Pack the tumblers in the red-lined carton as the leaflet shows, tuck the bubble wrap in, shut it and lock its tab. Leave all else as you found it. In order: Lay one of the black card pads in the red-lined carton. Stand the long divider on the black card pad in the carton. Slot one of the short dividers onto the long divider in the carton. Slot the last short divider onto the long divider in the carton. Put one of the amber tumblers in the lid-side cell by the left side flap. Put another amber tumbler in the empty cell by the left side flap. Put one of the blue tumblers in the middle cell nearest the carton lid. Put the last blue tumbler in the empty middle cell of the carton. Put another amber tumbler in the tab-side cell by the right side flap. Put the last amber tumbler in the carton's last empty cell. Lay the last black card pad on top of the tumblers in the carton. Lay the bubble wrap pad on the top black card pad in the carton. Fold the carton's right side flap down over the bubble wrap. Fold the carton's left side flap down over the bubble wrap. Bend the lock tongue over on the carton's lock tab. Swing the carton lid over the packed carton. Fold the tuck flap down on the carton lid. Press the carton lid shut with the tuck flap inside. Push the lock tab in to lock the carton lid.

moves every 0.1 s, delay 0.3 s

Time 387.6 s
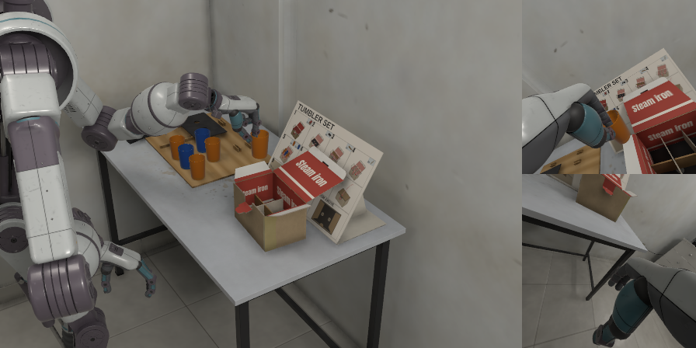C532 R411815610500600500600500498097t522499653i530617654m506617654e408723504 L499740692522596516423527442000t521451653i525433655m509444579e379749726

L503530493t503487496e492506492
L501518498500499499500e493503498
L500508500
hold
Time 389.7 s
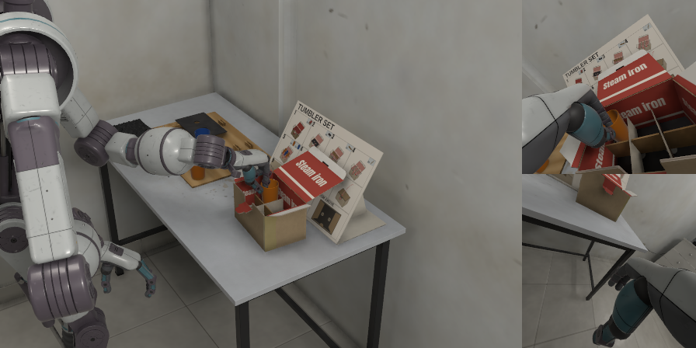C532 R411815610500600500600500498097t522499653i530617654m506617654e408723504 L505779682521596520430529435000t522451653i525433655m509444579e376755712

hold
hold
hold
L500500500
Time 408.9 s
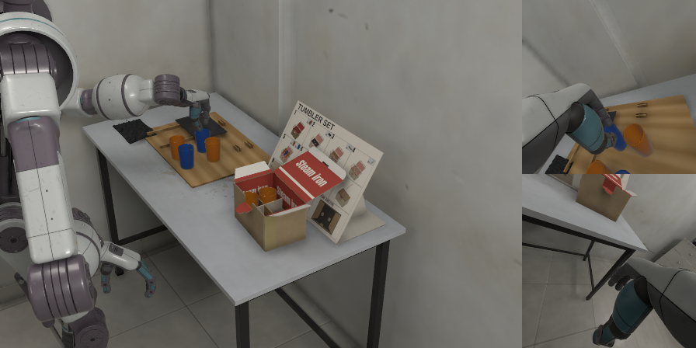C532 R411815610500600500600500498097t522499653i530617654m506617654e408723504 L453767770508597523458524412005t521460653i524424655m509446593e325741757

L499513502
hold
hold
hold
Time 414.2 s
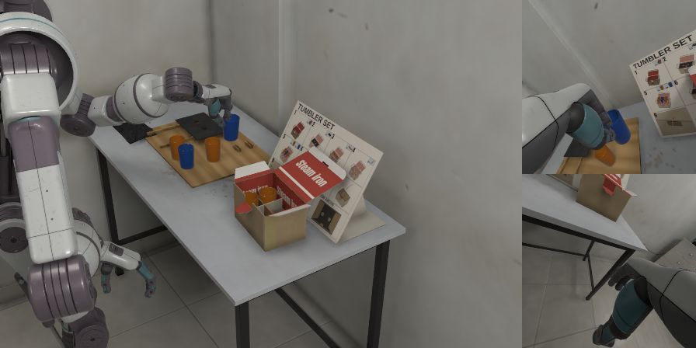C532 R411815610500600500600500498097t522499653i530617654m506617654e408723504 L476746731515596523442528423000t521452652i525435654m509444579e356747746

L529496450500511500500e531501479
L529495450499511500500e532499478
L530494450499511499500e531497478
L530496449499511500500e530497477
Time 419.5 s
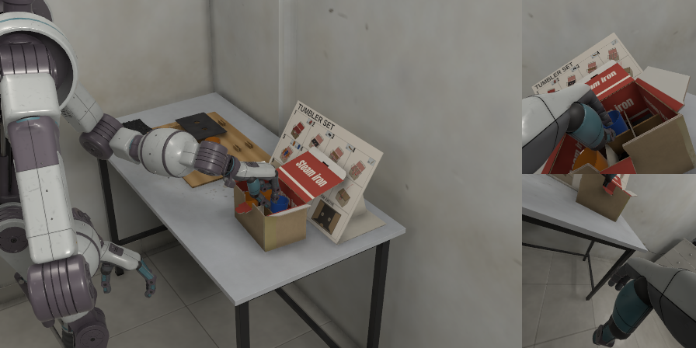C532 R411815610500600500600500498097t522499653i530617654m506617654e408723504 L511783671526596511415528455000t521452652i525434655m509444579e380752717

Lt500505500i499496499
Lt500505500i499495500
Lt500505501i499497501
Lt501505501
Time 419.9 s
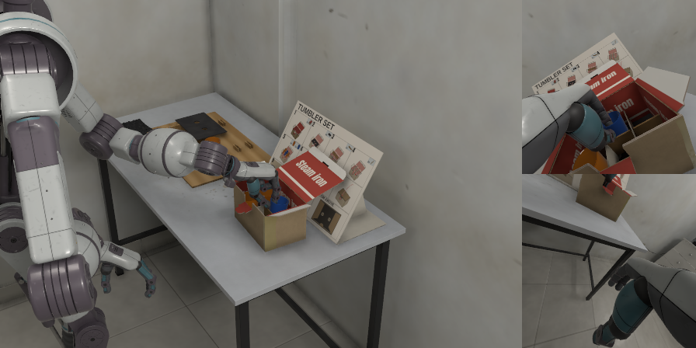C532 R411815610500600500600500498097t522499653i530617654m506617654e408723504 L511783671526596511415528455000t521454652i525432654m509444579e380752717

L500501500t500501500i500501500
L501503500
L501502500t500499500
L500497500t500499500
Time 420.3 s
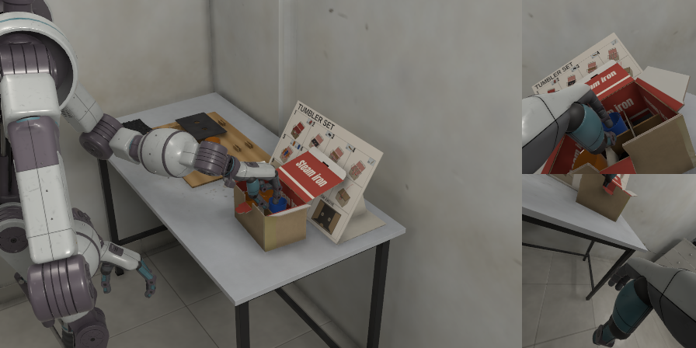C532 R411815610500600500600500498097t522499653i530617654m506617654e408723504 L511783671526596511415528455004t521460653i524427655m509444578e379752717

L500492500t500498500
L500490500
L500492500
hold
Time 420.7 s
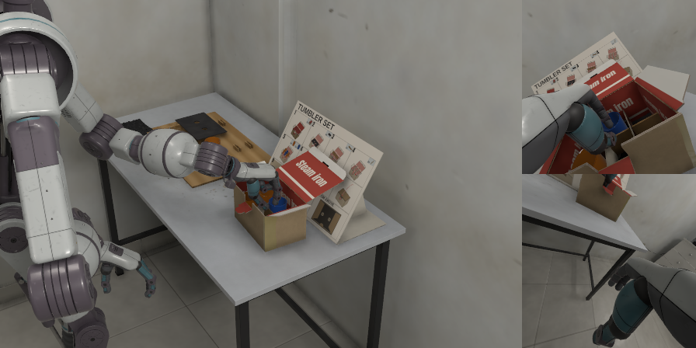C532 R411815610500600500600500498097t522499653i530617654m506617654e408723504 L511783671526596511415528455003t521460653i524429655m509444578e379752717

hold
hold
L500491500t500502500i499496500m500502503
L500482500t500503500m500500505
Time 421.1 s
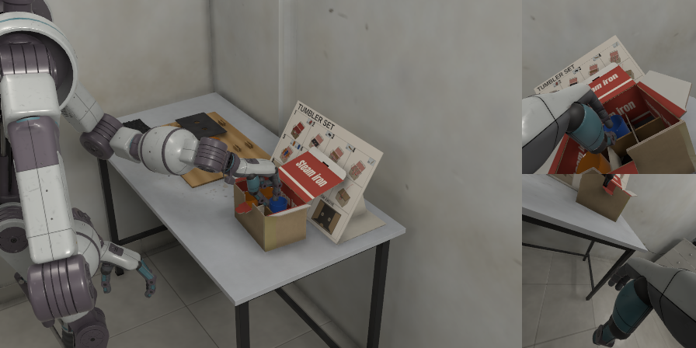C532 R411815610500600500600500498097t522499653i530617654m506617654e408723504 L511780671526596511415528455001t521458652i524429655m509444578e380752717

L500470500t500503501m500501510e508495504
L500466501i500498501e511494505
L499460502t500499500i500499500m500499505e512493506
L497460504500501501500m500500503
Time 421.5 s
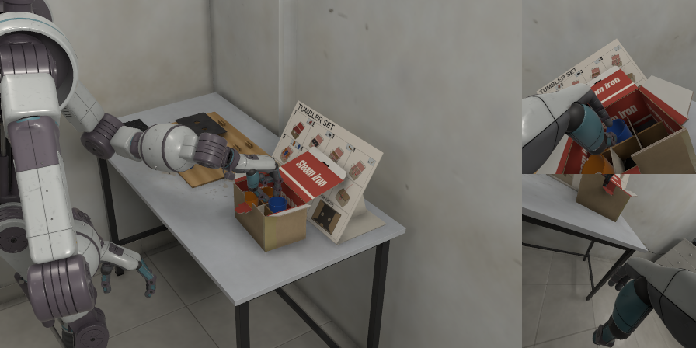C532 R411815610500600500600500498097t522499653i530617654m506617654e408723504 L511775670526596511415528455005t521460652i524425655m509445582e381752717

L491461511500502502500m500500503
L485466520500503503500
L478478531499504504500m500500502e487495530
L472490538499505505500e477495538
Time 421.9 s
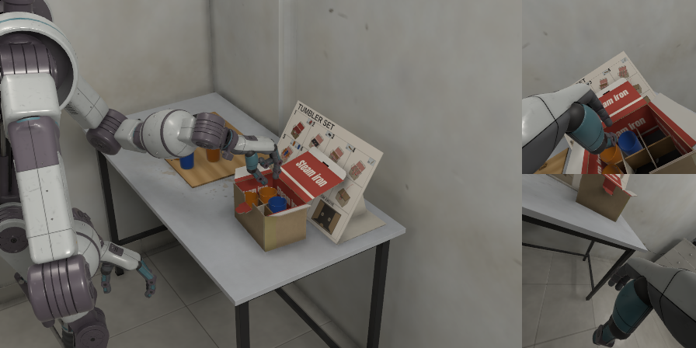C532 R411815610500600500600500498097t522499653i530617654m506617654e408723504 L511759672526596511415528455005t521460653i524424655m509445590e385749720

L468504543499506506500e468495542
L467510544499506506500e462495542
L467514545498506506500e459493541
L467515544498506506500e458490541
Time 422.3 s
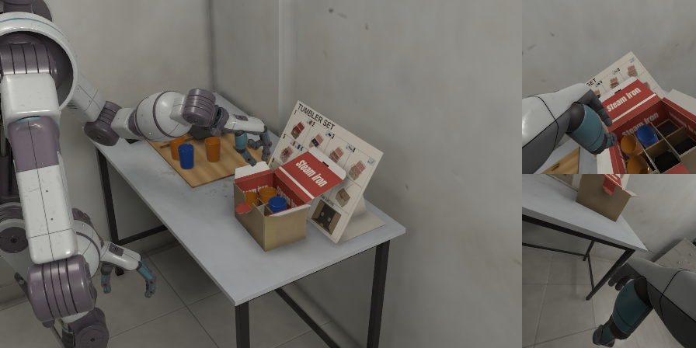C532 R411815610500600500600500498097t522499653i530617654m506617654e408723504 L501752684521597508411523460005t521460653i524424655m509445593e380747730

L467514545499506506500e458486540
L467514545499506506500e458483539
L467514544498506506500e458481538
L467515544498506506500e458478537
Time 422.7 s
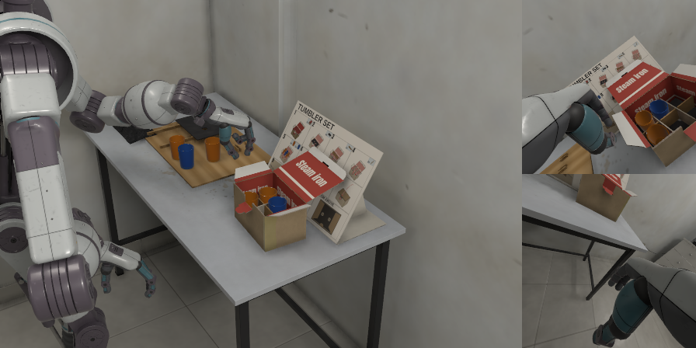C532 R411815610500600500600500498097t522499653i530617654m506617654e408723504 L488757702514599505407515468005t521460653i524424655m509445593e365744747

L467514544498506506500
L467514544499506506500
L467515544499506506500
L467515544498506506500
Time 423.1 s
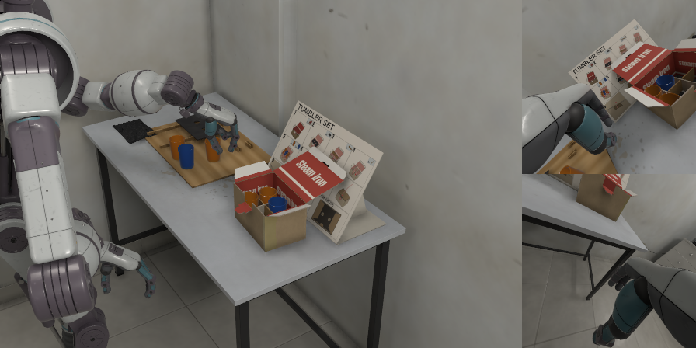C532 R411815610500600500600500498097t522499653i530617654m506617654e408723504 L474763719507600503403507476005t521460653i524424655m509445593e348737763

L467513544498506506500
L467514544498506506500
L470513541499506506500e470463525
L472512537499505505500
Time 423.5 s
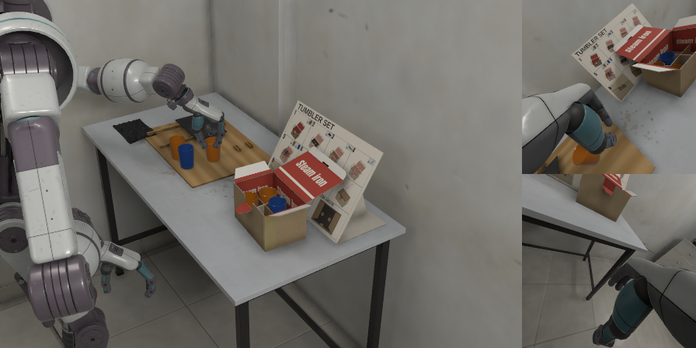C532 R411815610500600500600500498097t522499653i530617654m506617654e408723504 L461768737499600501401499484005t521460653i524424655m509445593e331726775

L479509529499503504500
L486507519499502503500
L493503509
hold
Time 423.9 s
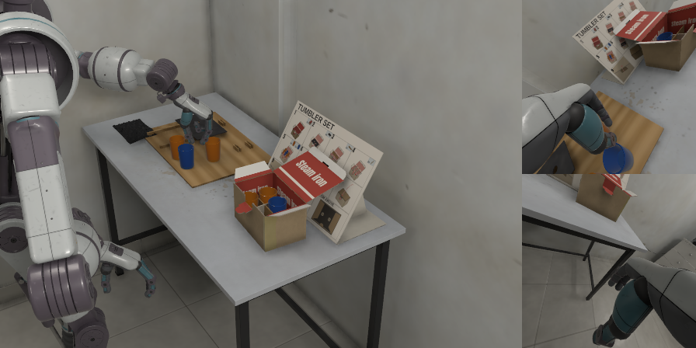C532 R411815610500600500600500498097t522499653i530617654m506617654e408723504 L450773751492600500401492491005t521460653i524424655m509445593e319711785

L500500500
hold
hold
hold
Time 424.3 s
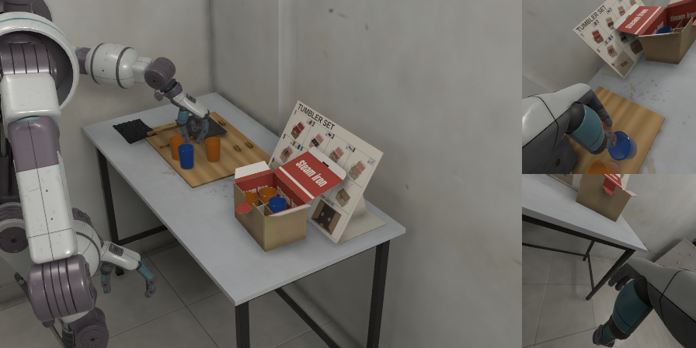C532 R411815610500600500600500498097t522499653i530617654m506617654e408723504 L446774756490599500401490493005t521460653i524424655m509445593e316707787

hold
L500506499
L500512498
L500517498
L501516500
L501515500
L500512499
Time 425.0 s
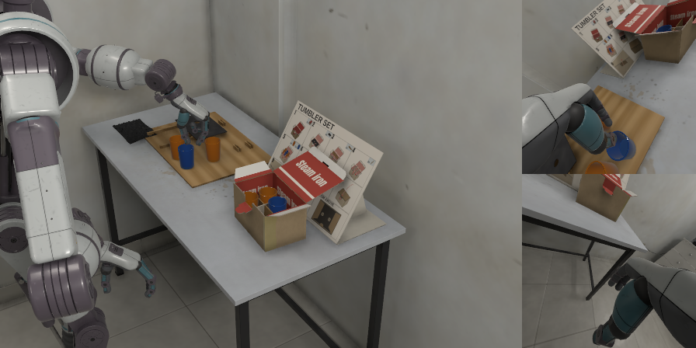C532 R411815610500600500600500498097t522499653i530617654m506617654e408723504 L446777756489599500401489493005t521460653i524424655m509445593e316708786

L500507499
hold
hold
hold
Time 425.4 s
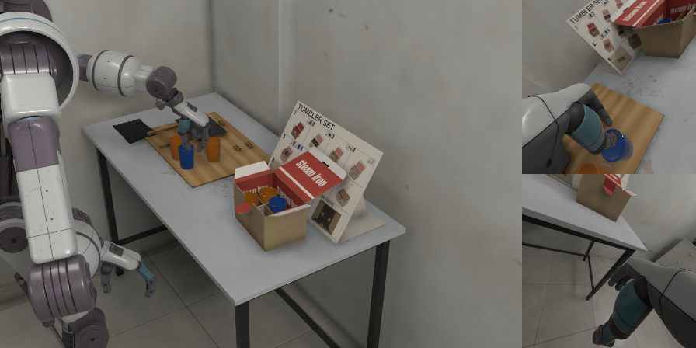C532 R411815610500600500600500498097t522499653i530617654m506617654e408723504 L446782756489599500401489493005t521460653i524424655m509445593e316711785

Lt500498500i500502500
Lt500497500i500504500
hold
Lt500497500i500504500
Lt500497500i500504500
Li500504500
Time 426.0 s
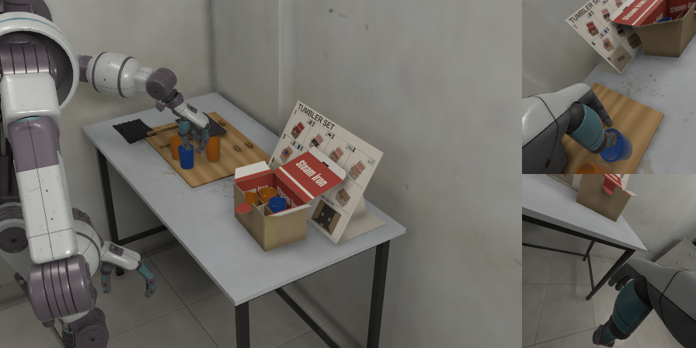C532 R411815610500600500600500498097t522499653i530617654m506617654e408723504 L446783756490599500401490493003t521459653i524425655m509445593e316711785

Lt500497500i500504500
Lt500497500i500504500
Lt500497500i500504500
Lt500499500i500502499
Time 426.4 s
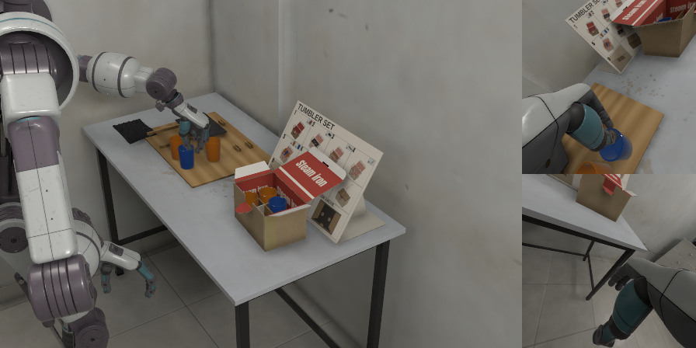C532 R411815610500600500600500498097t522499653i530617654m506617654e408723504 L446783756490599500401490493000t521455653i524430655m509445593e316711785

Lt501495498i501506497m500500498
L500501500t501489496i502510496m500501496
Lt501488496i502511496
Lm500500496
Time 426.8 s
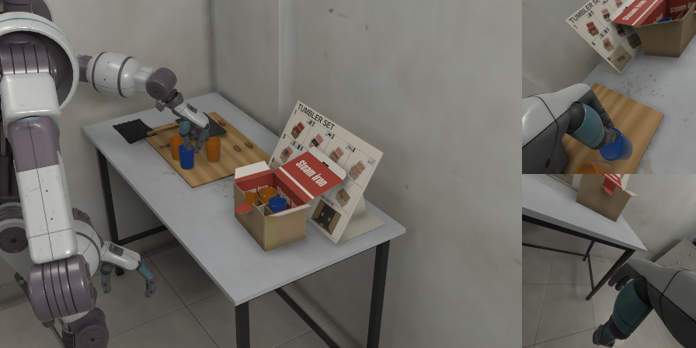C532 R411815610500600500600500498097t522499653i530617654m506617654e408723504 L446783756490599500401490493000t521454653i525433655m509445593e316711785

Lm500500496
Lm500500496
Lm500500496
L500499500
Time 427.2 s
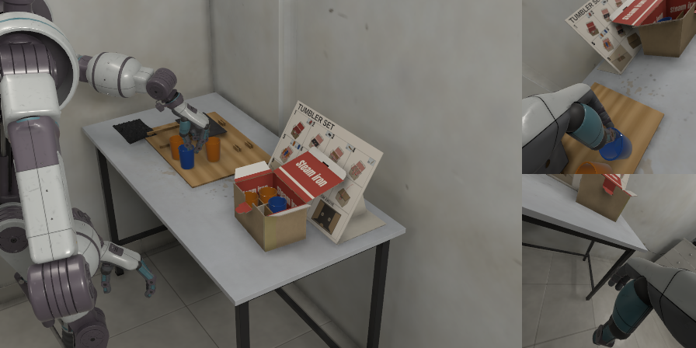C532 R411815610500600500600500498097t522499653i530617654m506617654e408723504 L446783756490599500401490493000t521452652i525434654m509446589e316711785

L500491500m500500496
L500481500
L500469501
L501463500499501500500m500499498
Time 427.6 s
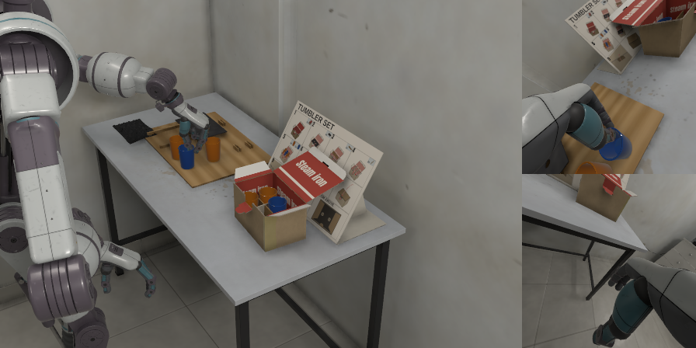C532 R411815610500600500600500498097t522499653i530617654m506617654e408723504 L446783756490599500401490493000t521452652i525434654m509446583e316711785

L502458498
L504458495
L508458488
L512460483500501501500
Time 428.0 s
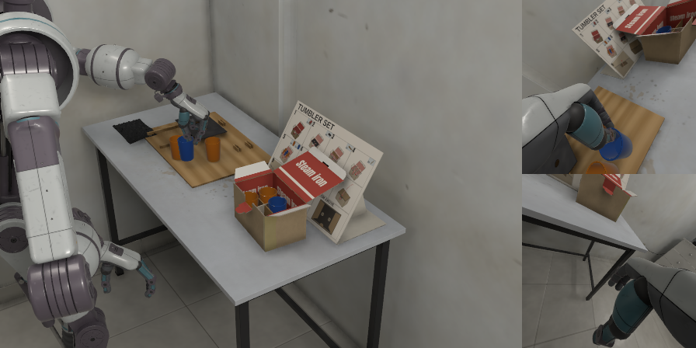C532 R411815610500600500600500498097t522499653i530617654m506617654e408723504 L446773756490599500401490493000t521452652i525434654m509446580e316707787

L518465474500503501500
L524472466500504500500
L529481459500504500500
L531488455500504500500
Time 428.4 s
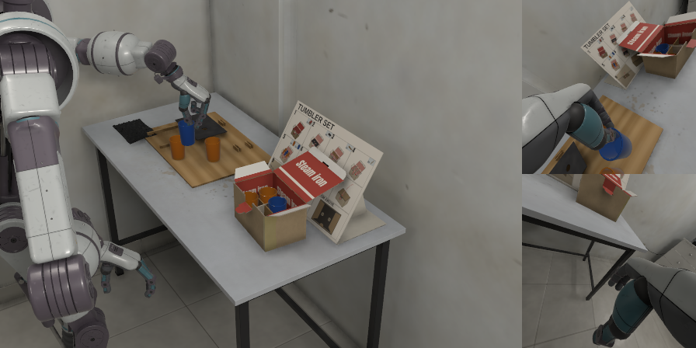C532 R411815610500600500600500498097t522499653i530617654m506617654e408723504 L449756752490599499401490494000t521452652i525434654m509445579e320704790

L533493452500504501500
L533494452500504501500
L533494451501504500500t503489496m500499500
L533494452501504500500e552515477
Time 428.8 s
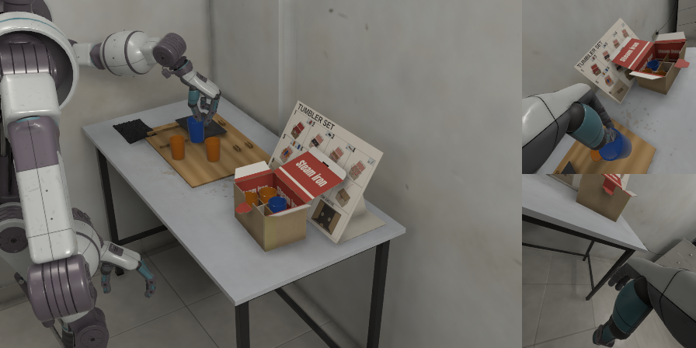C532 R411815610500600500600500498097t522499653i530617654m506617654e408723504 L459748736490599500401490500000t521452652i525434654m509445579e337713785

L533495452500504500500e552512476
L533495452500504500500
L532496451500504500500
L532494452500504499500
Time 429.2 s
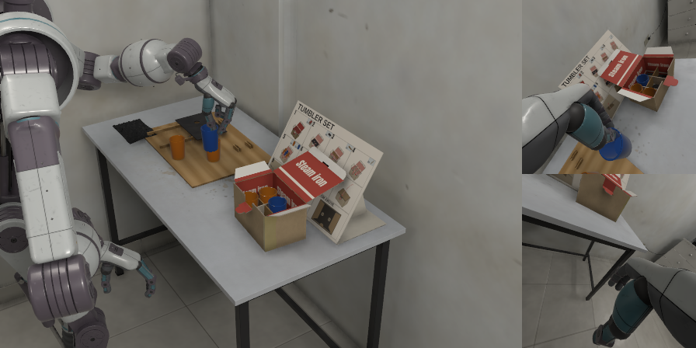C532 R411815610500600500600500498097t522499653i530617654m506617654e408723504 L472746717489599501401489505000t522452652i525434654m509444579e359722776

L533494452500504499500
L533495452500504500500
L533494452500504500500
L533494452500504499500
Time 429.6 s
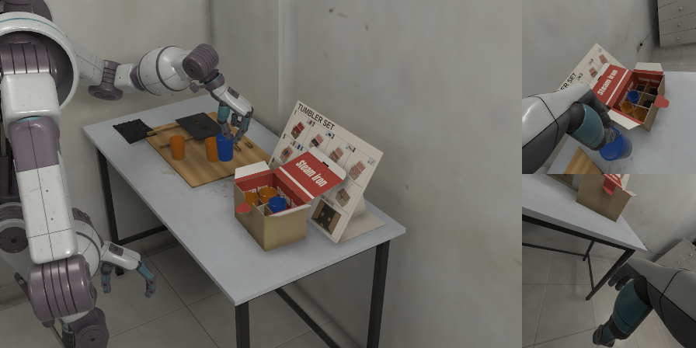C532 R411815610500600500600500498097t522499653i530617654m506617654e408723504 L484744700489599502401489510000t522452652i525434654m509444579e379725764

L532497452500504499500
L530501454500504499500
L525513462500504500500e524499473
L519525472e512503480
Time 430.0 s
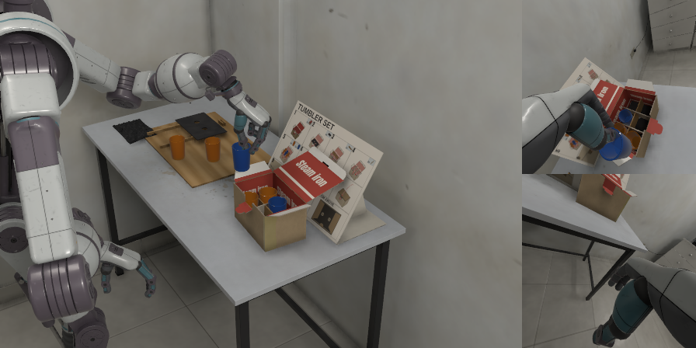C532 R411815610500600500600500498097t522499653i530617654m506617654e408723504 L499742678489599502402488516000t522452652i525434654m509444579e397726750

L510529486
L504522495
L500513501
hold
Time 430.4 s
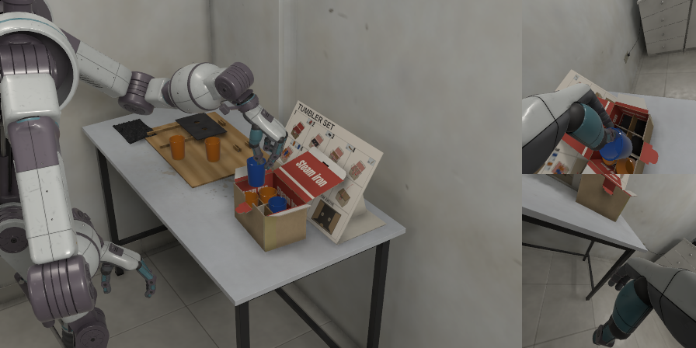C532 R411815610500600500600500498097t522499653i530617654m506617654e408723504 L509747662488599503403488521000t522452652i525434654m509444579e408725738

hold
L500499500500501499500
L500500500
L500500500500500500500
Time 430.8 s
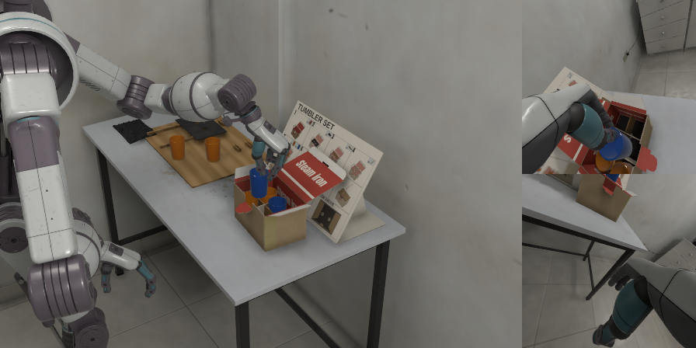C532 R411815610500600500600500498097t522499653i530617654m506617654e408723504 L510753661489599503403488521000t522452652i525434654m509444579e407727736

hold
hold
L500509500
L499519500501500500500
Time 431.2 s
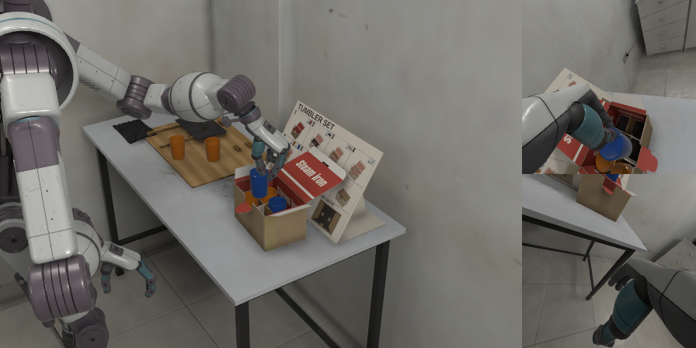C532 R411815610500600500600500498097t522499653i530617654m506617654e408723504 L510753661489599503403489521000t522452652i525434654m509444579e407727736

L498531500
L499536501501500499500
L499542500501500499500
L500541500
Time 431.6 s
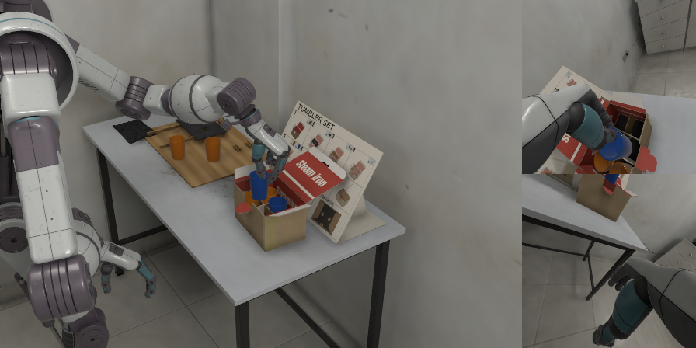C532 R411815610500600500600500498097t522499653i530617654m506617654e408723504 L510757661489599503403489521000t522452652i525434654m509444579e406729736

L500537500
L500533500e492507498
L499525499
L499517500
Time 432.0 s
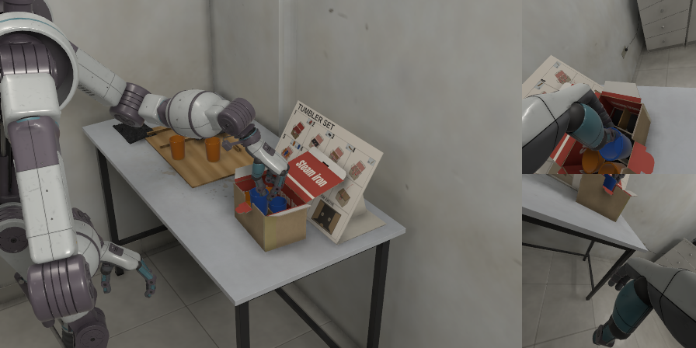C532 R411815610500600500600500498097t522499653i530617654m506617654e408723504 L510772661490599505403489521000t522452652i525434654m509444579e401733734

L500507500
hold
hold
hold
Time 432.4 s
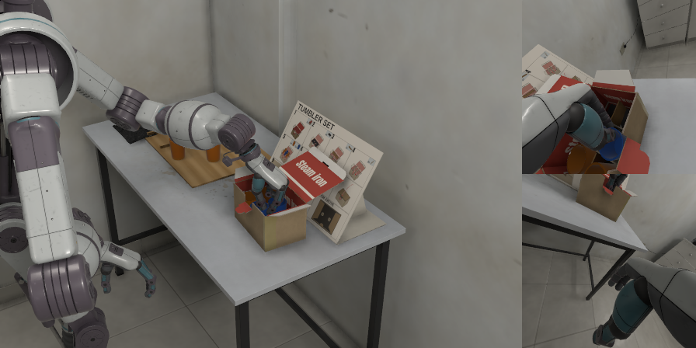C532 R411815610500600500600500498097t522499653i530617654m506617654e408723504 L510783661490599505403489521000t522452652i525434654m509444579e398736733

Lt501495498i500505498
Lt500501500i500501500
Li500499500
Li500499500
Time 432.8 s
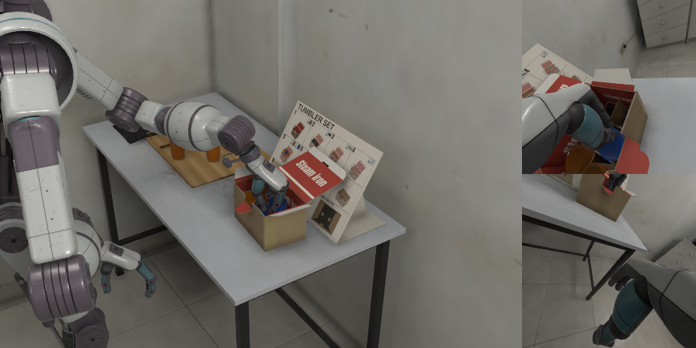C532 R411815610500600500600500498097t522499653i530617654m506617654e408723504 L510784661490599505403489521000t522452652i525434654m509444579e398736733

Lt501500500i500499500
Lt500501500i500499500
Lt501504500i500496500
Lt500504500
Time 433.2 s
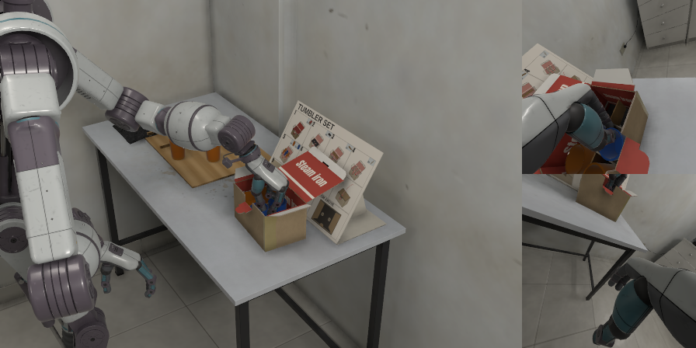C532 R411815610500600500600500498097t522499653i530617654m506617654e408723504 L510784661490599505403489521000t521454652i525433655m509444579e398736733

Lt500502500i500496500
Lt500499500
Lt500498500i499498500
hold
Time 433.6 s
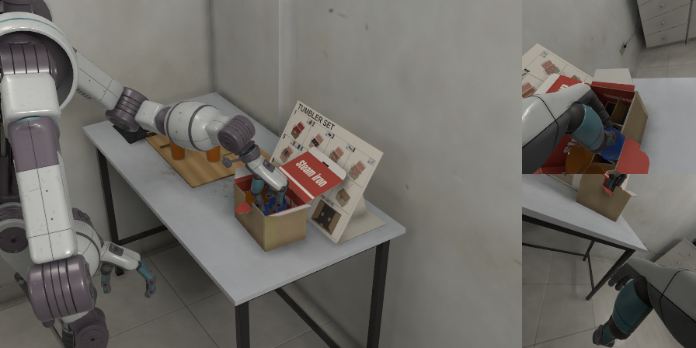C532 R411815610500600500600500498097t522499653i530617654m506617654e408723504 L510784661490599505403489521000t522458652i525430654m509444579e398736733

L500498500
L500495500
L500492500i500499500m500500501
L500490500t500501500i500498500m500502505
L500491500t500502501i500497501m500504507
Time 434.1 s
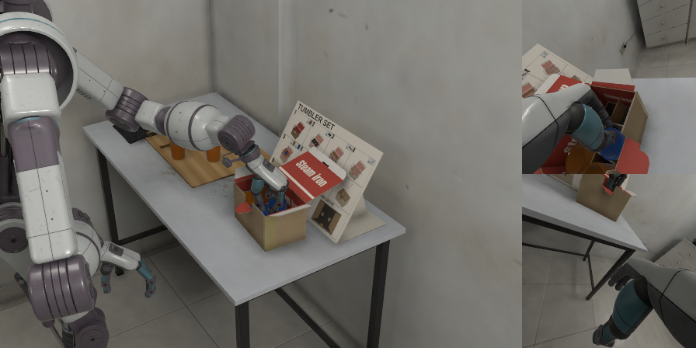C532 R411815610500600500600500498097t522499653i530617654m506617654e408723504 L510783661490599505403489521000t522456653i524429654m509444579e398736733

Lm500500506
Lm500500504
Lt500501500m500500503
Lm499500506
